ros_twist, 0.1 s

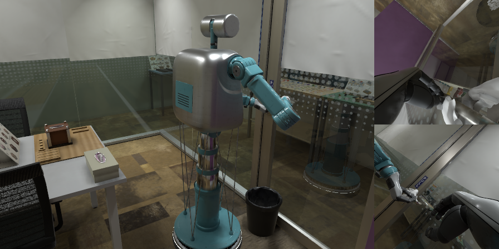R 456 -161 1042, 54 35 -77, 64 42 64, 30, tips 15 24 124, 24 69 126, 7 70 125. L 571 28 1002, 97 -23 11, 15 86 50, 0, tips 14 -42 124, 21 -52 125, 4 -50 125. Base. Camera -866 -1213 1517, 48 81 -34, 86 -52 -2

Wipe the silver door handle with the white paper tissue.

right_twist: {linear: {x: 0.000, y: 0.000, z: 0.000}, angular: {x: 0.00, y: 0.00, z: 0.00}}
right_gripper: {position: 0.030}
right_thumb: {thumb_x: 0.000, thumb_y: 0.000, thumb_z: 0.000}
right_index: {index_x: 0.000, index_y: 0.000, index_z: 0.000}
right_middle: {middle_x: 0.000, middle_y: 0.000, middle_z: 0.000}
left_twist: {linear: {x: -0.002, y: 0.119, z: -0.009}, angular: {x: 0.00, y: 0.00, z: 0.00}}
left_gripper: {position: 0.000}
left_thumb: {thumb_x: 0.000, thumb_y: 0.000, thumb_z: 0.000}
left_index: {index_x: 0.000, index_y: 0.000, index_z: 0.000}
left_middle: {middle_x: 0.000, middle_y: 0.000, middle_z: 0.000}
cmd_vel: {linear: {x: 0.000, y: 0.000}, angular: {z: 0.00}}
